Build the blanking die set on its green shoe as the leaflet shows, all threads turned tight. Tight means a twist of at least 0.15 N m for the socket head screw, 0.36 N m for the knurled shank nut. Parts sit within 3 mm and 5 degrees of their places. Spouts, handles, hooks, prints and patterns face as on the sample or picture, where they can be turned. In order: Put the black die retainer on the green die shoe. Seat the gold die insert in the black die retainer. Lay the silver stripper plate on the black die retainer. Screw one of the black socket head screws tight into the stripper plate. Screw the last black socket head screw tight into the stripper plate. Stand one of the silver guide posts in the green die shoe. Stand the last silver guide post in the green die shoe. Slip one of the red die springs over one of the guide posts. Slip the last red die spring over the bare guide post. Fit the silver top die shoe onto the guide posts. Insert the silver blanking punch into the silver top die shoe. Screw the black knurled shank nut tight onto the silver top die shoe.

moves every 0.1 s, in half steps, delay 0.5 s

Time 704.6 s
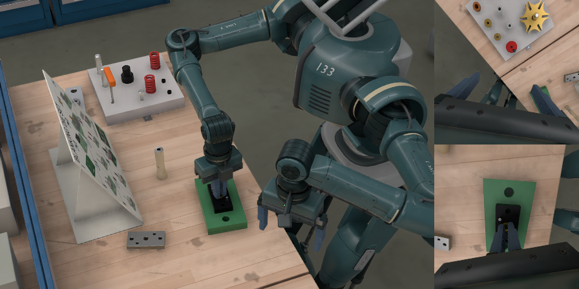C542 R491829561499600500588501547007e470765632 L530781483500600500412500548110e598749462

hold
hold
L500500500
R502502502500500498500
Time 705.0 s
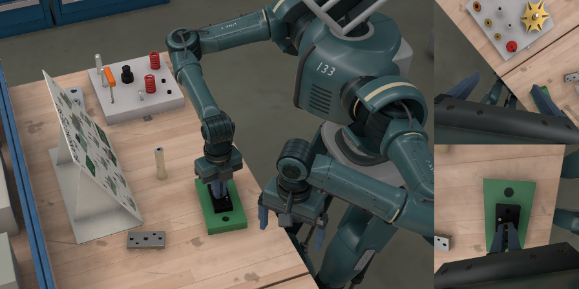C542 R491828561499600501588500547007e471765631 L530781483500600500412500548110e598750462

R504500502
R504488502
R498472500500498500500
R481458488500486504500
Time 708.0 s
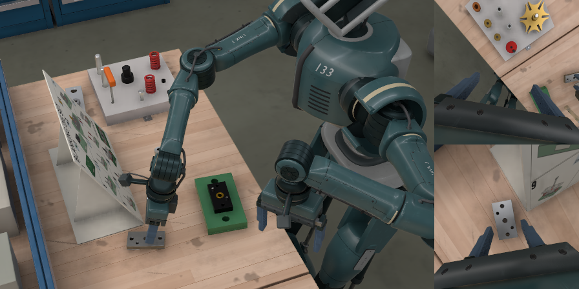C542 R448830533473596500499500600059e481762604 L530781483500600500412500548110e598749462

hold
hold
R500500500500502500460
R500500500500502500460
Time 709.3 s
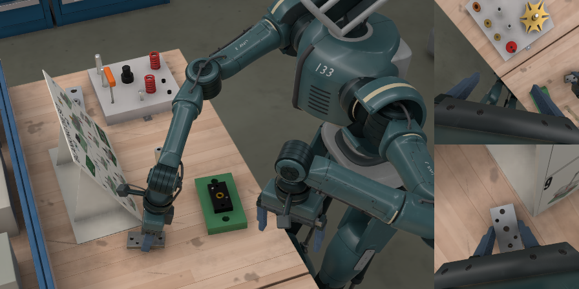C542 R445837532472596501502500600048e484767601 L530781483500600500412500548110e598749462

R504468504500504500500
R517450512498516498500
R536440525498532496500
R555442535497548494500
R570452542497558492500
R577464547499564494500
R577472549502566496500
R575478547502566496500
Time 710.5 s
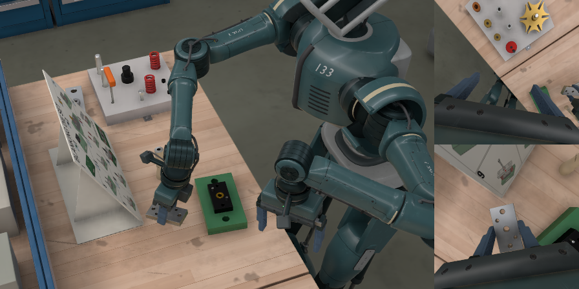C542 R461822542479597509546501589048e477757610 L530781483500600500412500548110e598749462

R566506540506556503500
R547514528506540503500
R526518516504522502500
R511510507
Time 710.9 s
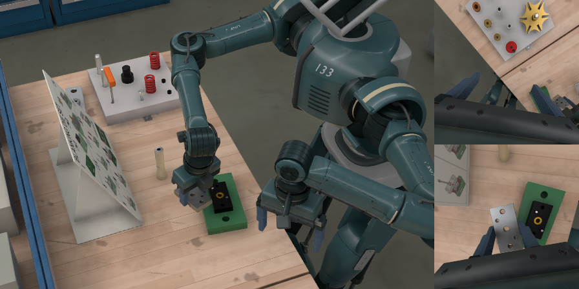C542 R477819552487597519581500558048e475756615 L530781483500600500412500548110e598749462

R504502502
hold
hold
hold
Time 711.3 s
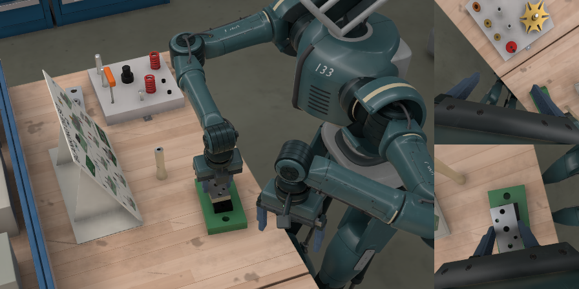C542 R490820560493596526597501523048e474759617 L530781483500600500412500548110e598749462

R500500500
R500504500
R500508502500502500500
R500508502
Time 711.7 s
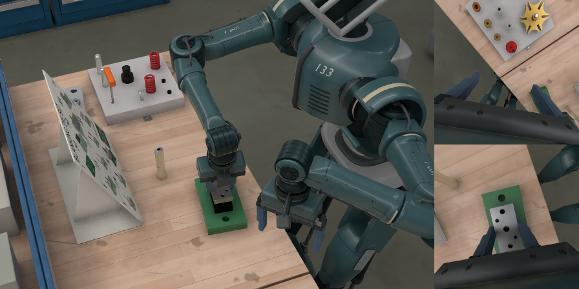C542 R491822560494596527598500519048e474760617 L530781483500600500412500548110e598749462

R500508500
R500508500
R500508500
R500508500
R500510498
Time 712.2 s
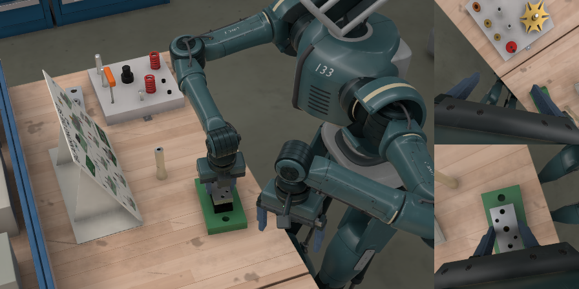C542 R491823561494596527598500519048e474761617 L530781483500600500412500548110e598749462

R500516498
R500520498
R500514500
R500514500
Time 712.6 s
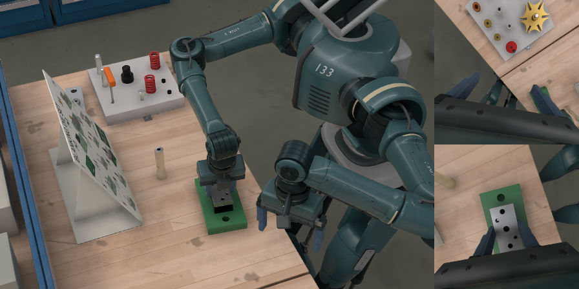C542 R491825561494596527598501519048e474762617 L530781483500600500412500548110e598749462

R500518498
R502522498
R502528500
R502532500
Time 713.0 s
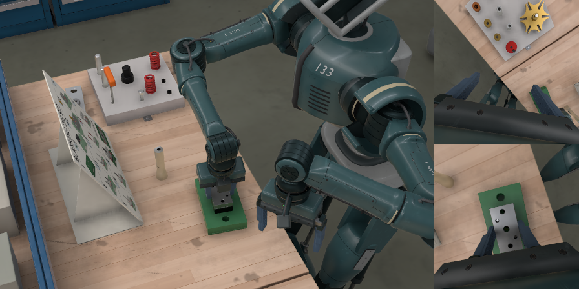C542 R491827561495596527598500519048e475763617 L530781483500600500412500548110e598749462

R502538500
R502542500
R498500498
R500500498
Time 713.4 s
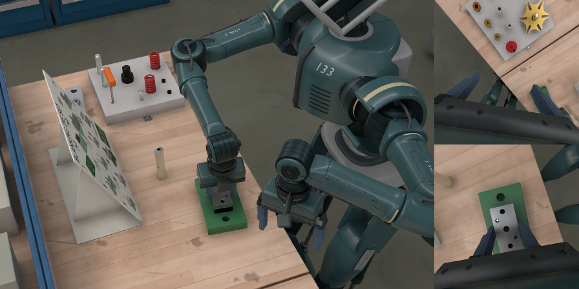C542 R491827561494596527598501519048e475763617 L530781483500600500412500548110e598749462

L498500498
hold
hold
hold
R500498500500500500500
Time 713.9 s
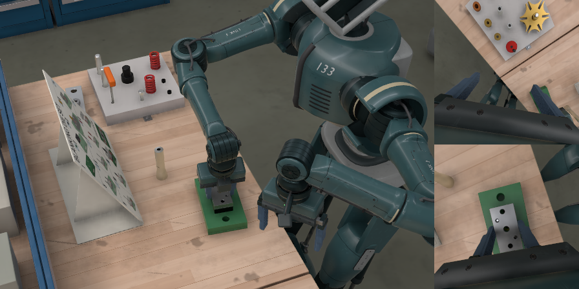C542 R491827561494596527598501519048e475763617 L530781483500600500412500548110e598750462

hold
hold
hold
R500500500500500500512
hold
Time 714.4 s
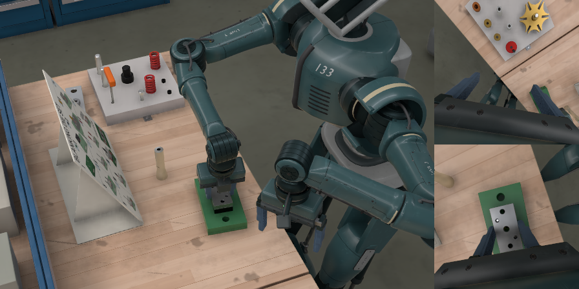C542 R491827561494596527598501519048e475763617 L530781483500600500412500548110e598750462

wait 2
R500498500
R500488500
R500472504
R494458521500494498500
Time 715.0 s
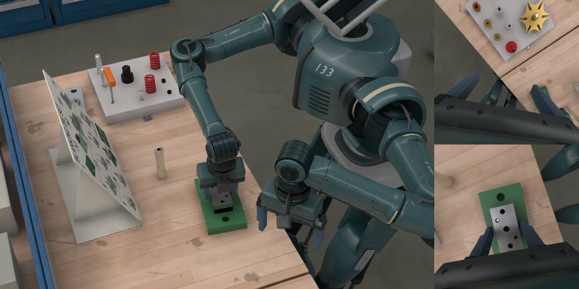C542 R491827561494596527598501519060e475763617 L530781483500600500412500548110e598749462

R486452539498488496465
R476464564495482492500
R470480585495476490500
R467492595495472492500
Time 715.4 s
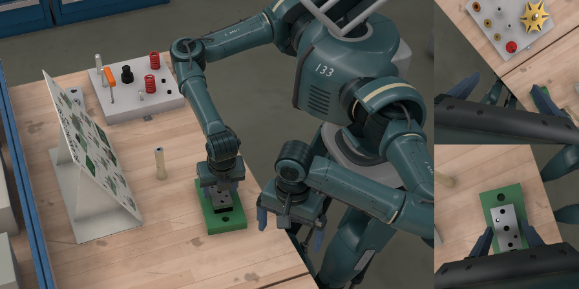C542 R491826561494596527598501519060e474762617 L530781483500600500412500548110e598750462

R467498597495470492500
R467500597495470492500
R465500596495472492500
R465500596495472492500
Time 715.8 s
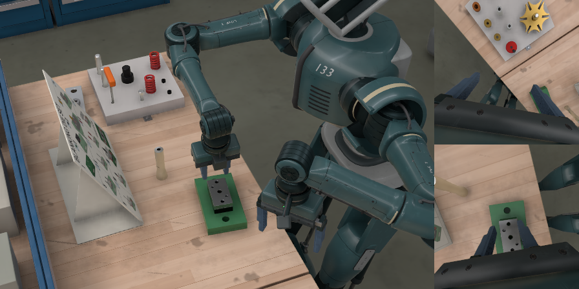C542 R488817571495597524596498529040e471757627 L530781483500600500412500548110e598750462

R467500595495472492500
R467500595495470494500
R467500595495470494500
R467500595495472494500
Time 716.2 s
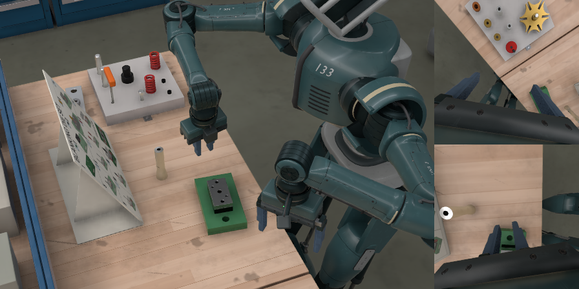C542 R479816595496598518585494552025e469756658 L530781483500600500412500548110e598750462

R465500596493472495500
R465500596493470495500
R465500596494470497500
R465500596494470497500
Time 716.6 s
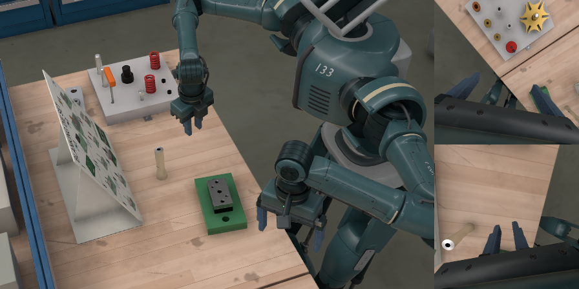C542 R472816616497599514572493569025e477755683 L530781483500600500412500548110e598750462

R465500596494470497500
R467500595496470496500
R466502593496470498500
R470506583494472499500
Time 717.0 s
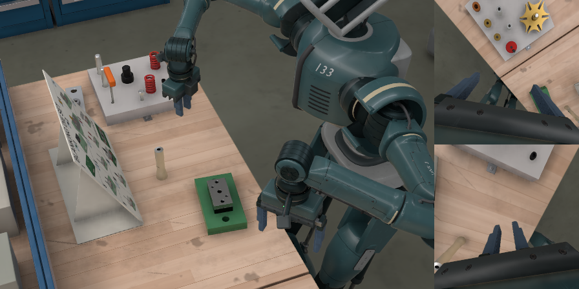C542 R466816634499600508557494582025e488755698 L530781483500600500412500548110e598750462

R476512570496478498500
R484520546498486500500
R490522525498492500500
R497514508500496500500
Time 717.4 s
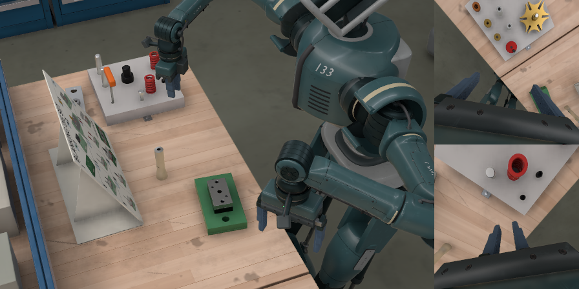C542 R459816655500600503538497592025e503755711 L530781483500600500412500548110e598750462

R498504502
hold
hold
hold
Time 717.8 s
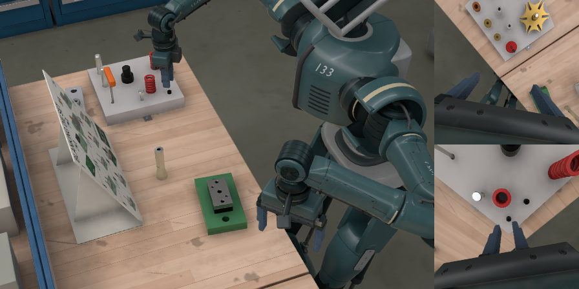C542 R455820668500600500525500597025e511755715 L530781483500600500412500548110e598750462

R502508500
R502518502
R502530502498502500500
R502534502
R502530500
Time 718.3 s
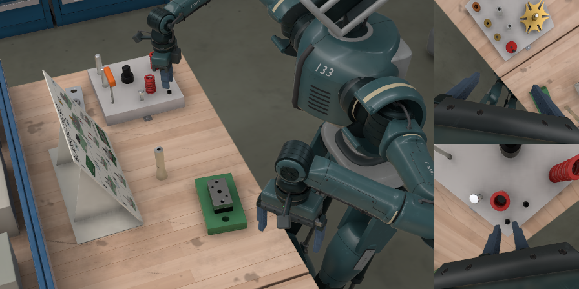C542 R454821669500600500524500597025e511755715 L530781483500600500412500548110e598750462

R500520500
R500510500
hold
hold
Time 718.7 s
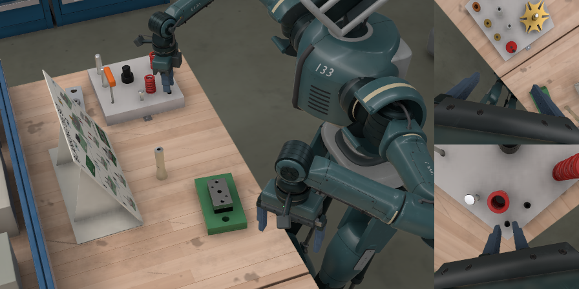C542 R455825669500600500525500597025e511755715 L530781483500600500412500548110e598750462

R500500500500500500495
hold
R500500500500500500495
hold
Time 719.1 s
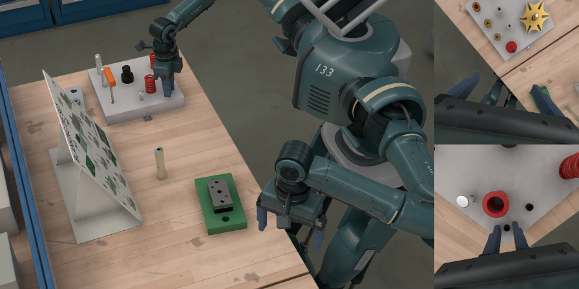C542 R455829669500600500525500597025e510756715 L530781483500600500412500548110e598750462

R500500500500500500495
hold
R500500500500500500496
hold
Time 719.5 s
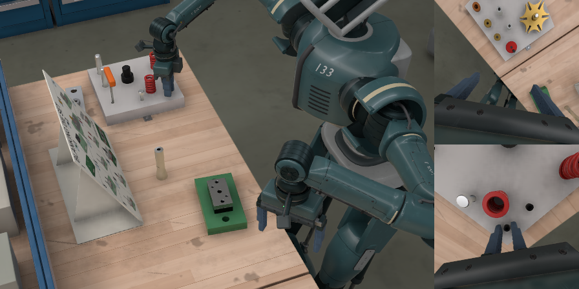C542 R455829669500600500525500597015e510756715 L530781483500600500412500548110e598750462

R500500500500500500496
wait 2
R500484500
R500466500
R500446498
R503436492500496500500
R511440467500484500500
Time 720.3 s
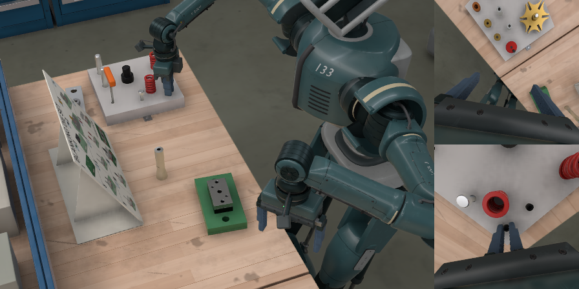C542 R455829669500600500525500597012e510756715 L530781483500600500412500548110e598750462

R520452438500472500500
R527470419500466500500
R530486411500464500500e455494474 Le500500502
R532496409500462500500e447494467
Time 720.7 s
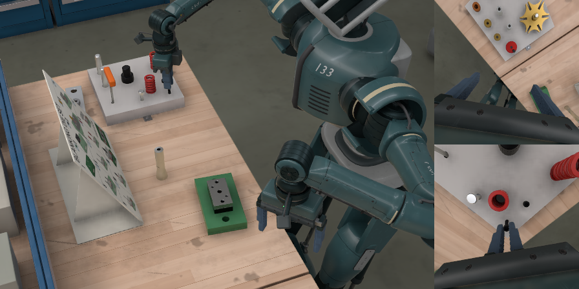C542 R455819668500600499524501597012e512754716 L530781483500600500412500548110e598750462

R530496409500462500500e442496461
R532498411500462498500e444500457
R532498411498462500500e443498451
R532498409498462500500e445498443
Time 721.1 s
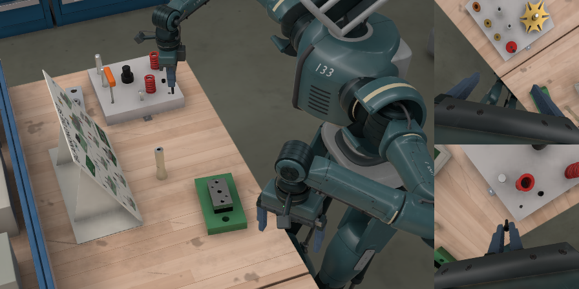C542 R459812655500600500504500600012e508754714 L530781483500600500412500548110e598750462

R530496409500462500500e440496433
R530496411500462500500e441498427
R530498411498462500500e449496426
R530498411498460498500
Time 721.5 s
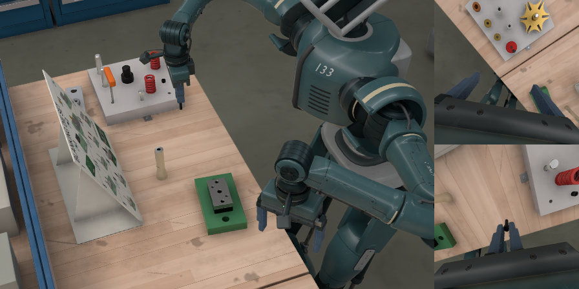C542 R466811635500600500475500597012e496753705 L530781483500600500412500548110e598750462

R530496411500462500500
R532496409500462500500
R532498411498462500500
R530498411498462500500
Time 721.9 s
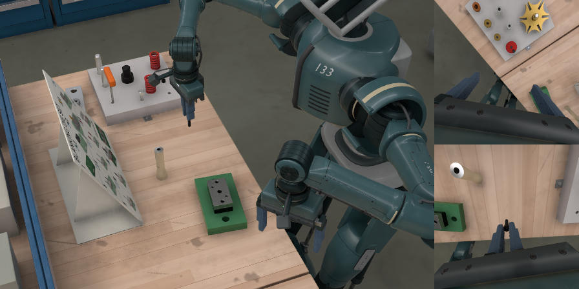C542 R472810615499600500449499586012e483753692 L530781483500600500412500548110e598750462

R530498411498462500500
R530496409500462500500
R530496409500462500500e493490404
R530498411498462500500
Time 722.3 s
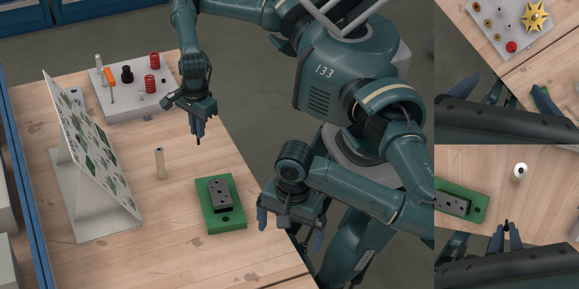C542 R479810596500600500426500567012e473752673 L530781483500600500412500548110e598750462

R530500411498462500500
R528504415498464500500
R525510425498468500500
R517518448500478500500
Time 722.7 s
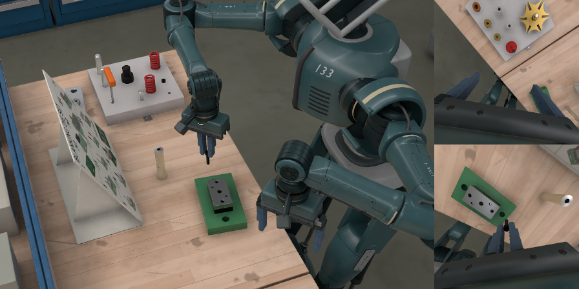C542 R485809576500600500410500544012e468753652 L530781483500600500412500548110e598750462

R509520471500488500500
R503514488
R502506498498498500500
hold
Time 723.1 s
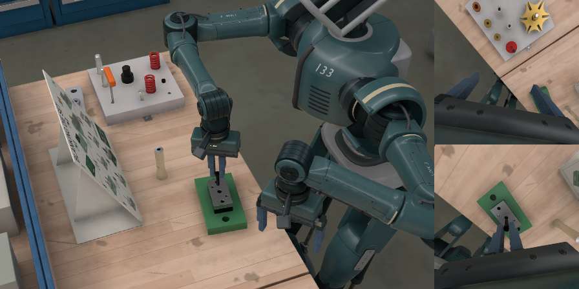C542 R491810557500600500402500518012e470752631 L530781483500600500412500548110e598750462

hold
hold
R500502500
R500506500
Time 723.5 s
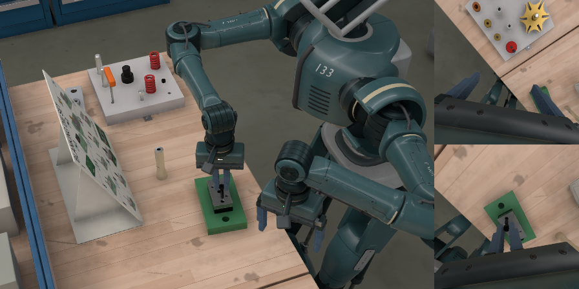C542 R493813552500600500400500510012e472754623 L530781483500600500412500548110e598750462

R500510500
R500510502
R500510502
R500512500
R500512500
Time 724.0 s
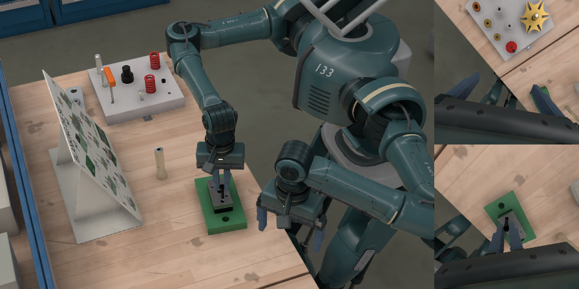C542 R493813552500600499400500509012e472754624 L530781483500600500412500548110e598750462

R500510500
R500510500
R500512500
R500512500
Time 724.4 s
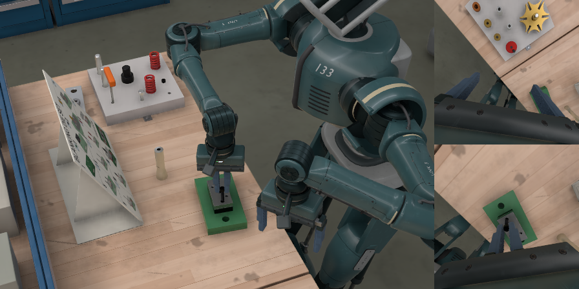C542 R493816552500600500400500509012e472755624 L530781483500600500412500548110e598750462

R500510500
R500510500
R500510500
R500512500
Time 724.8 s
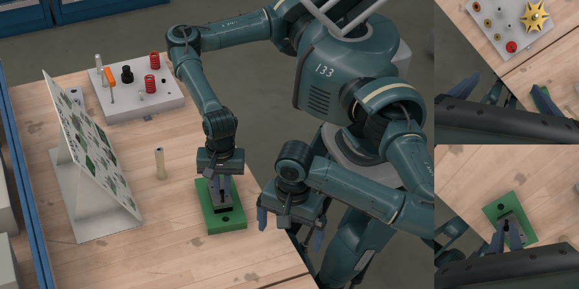C542 R493818552500600500400500509012e472757624 L530781483500600500412500548110e598750462

R502512500
R502510500
R500510500
R500508500
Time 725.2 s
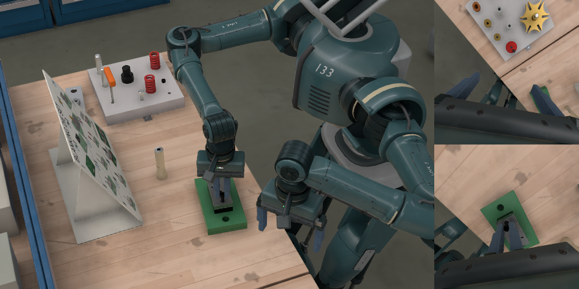C542 R493820552500600500400500509012e472758624 L530781483500600500412500548110e598750462

hold
R500502500
hold
hold
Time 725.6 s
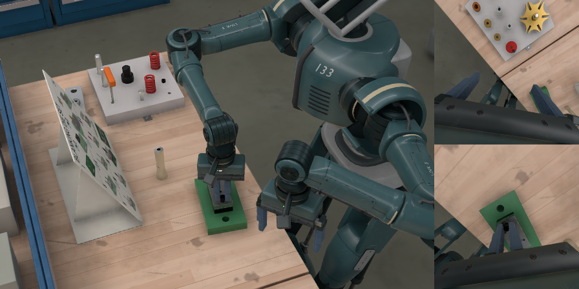C542 R493823552500600500400500509012e472759623 L530781483500600500412500548110e598750462

R500502500502522498500
R500502500502558498500
R500504500500584498500
R500504500500594498500
R500502500500596498500
R500502500500596498500
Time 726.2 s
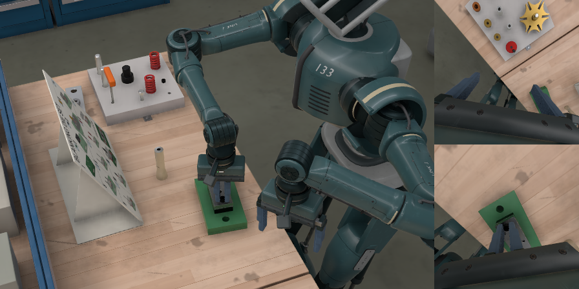C542 R493824552499600499401499511012e472760623 L530781483500600500412500548110e598750462

R500504500500594498500
R500504500500594498500
R500504500500594498500
R500504500500594498500
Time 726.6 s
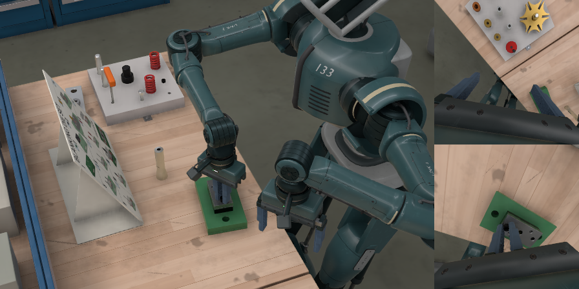C542 R493824552499600500424500565012e472761623 L530781483500600500412500548110e598750462

R500502500500594498500
R500504500500594498500
R500504500500596498500
R500504500500594498500
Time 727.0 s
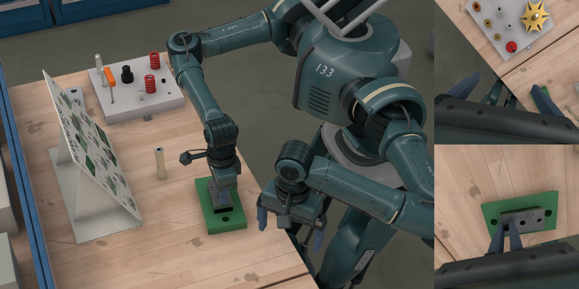C542 R493824552499600500484500599012e472762623 L530781483500600500412500548110e598750462

R500504500500594498500
R500502500502594498500
R500502500502594498500
R500504500500594498500
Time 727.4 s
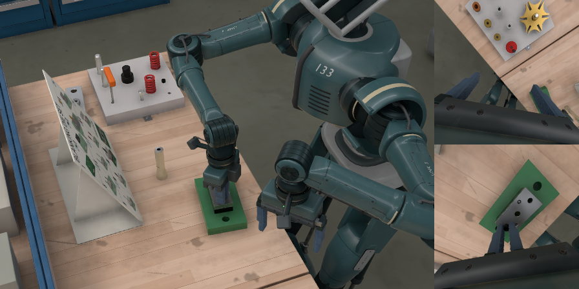C542 R493824552499600500552501586012e472764624 L530781483500600500412500548110e598750462

R500504502500594498500
R500504502500594498500
R500502500500594498500
R500502500500594498500
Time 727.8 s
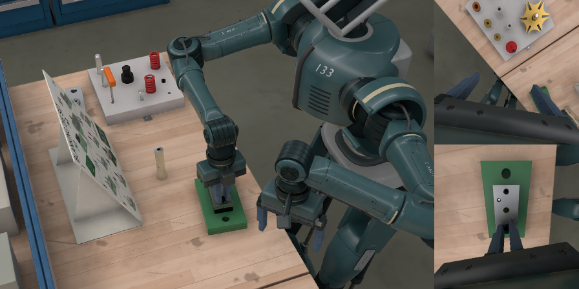C542 R493824552499600500595501532012e472766624 L530781483500600500412500548110e598750462

R500504500500594498500
R500504500500594498500
R500504500500594496500
R502504500500594496500
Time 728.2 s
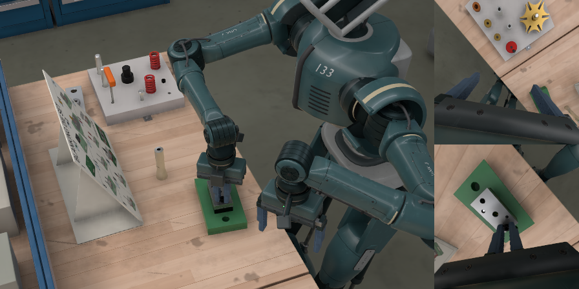C542 R493824552499600500593501464012e473768624 L530781483500600500412500548110e598750462

R502502500500594498500
R502502500500594498500
R502504500500594498500
R502504500500594498500
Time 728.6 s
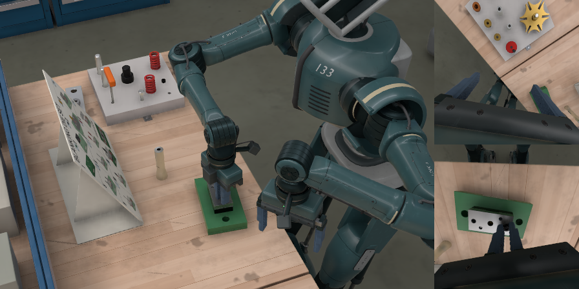C542 R493824552499600500548500412012e473770624 L530781483500600500412500548110e598750462

R502502500500594498500
R502502500500594498500
R500504500500578498500
R500502498500544498500
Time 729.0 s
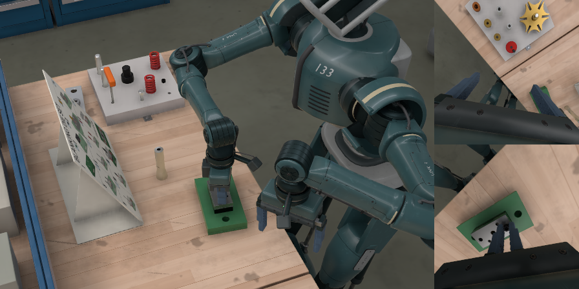C542 R493824552499600500481500402012e474773624 L530781483500600500412500548110e598750462

hold
hold
R500500500500500500500
hold
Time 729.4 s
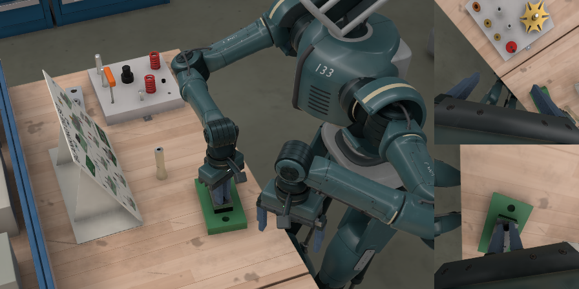C542 R493824552499600500423499436012e475777624 L530781483500600500412500548110e598750462

hold
hold
R500500500500500500510
R500500500500500500508
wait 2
